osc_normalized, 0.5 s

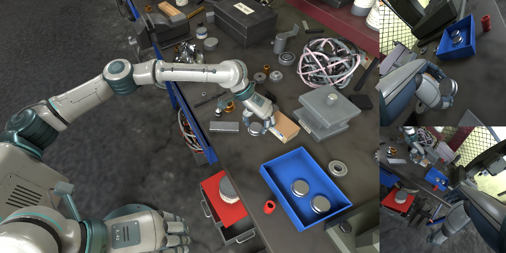R 489 0 241, 0 0 -100, 91 41 0, 93, tips 15 -10 122, 21 103 119, 4 105 123, -13 105 119, -28 101 98. L 706 397 55, 1 -1 -100, -93 36 -1, 43, tips 15 -15 122, 24 -73 123, 6 -73 122, -8 -29 69, -17 -31 61. Camera 628 -43 683, -21 55 -81, 98 16 -14

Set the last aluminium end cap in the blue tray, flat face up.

[0.000, 0.000, 0.000, 0.000, 0.000, 0.000, -1.00, 0.000, 0.000, 0.000, 0.000, 0.000, 0.000, 0.000, 0.000, 0.000, 0.000, 0.000, 0.000, 0.000, 0.000, 0.000, 0.347, -0.528, 0.150, -0.011, -0.022, 0.335, 0.39, 0.000, 0.000, 0.000, 0.000, 0.000, 0.000, 0.000, 0.000, 0.000, 0.000, 0.000, 0.000, 0.000, 0.000, 0.000]
